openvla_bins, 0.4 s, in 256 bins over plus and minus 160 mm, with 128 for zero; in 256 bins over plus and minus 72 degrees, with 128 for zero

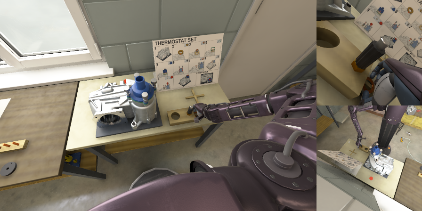R 217 53 727, 0 54 84, -19 -82 54, 18, tips 13 17 91, 14 60 91, 5 37 63, -8 34 55, -18 32 50. Base. Head -20 57. Camera 1350, 0 -55 -83

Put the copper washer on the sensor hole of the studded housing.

128 128 127 128 128 128 49 129 130 128 129 127 128 128 128 128 128 128 128 128 128 128 128 128 128 128 128
